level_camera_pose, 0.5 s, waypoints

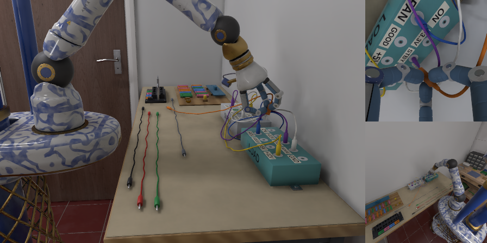R 242 222 787, 53 85 4, 82 -53 23, 9, tips 0 -12 131, 12 5 132, -12 6 132. Base. Camera 1215, 0 31 95, 100 0 0
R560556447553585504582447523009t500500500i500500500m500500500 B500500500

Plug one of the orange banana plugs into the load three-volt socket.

R572567452562579504578438507000t500504498i492496495m508496495
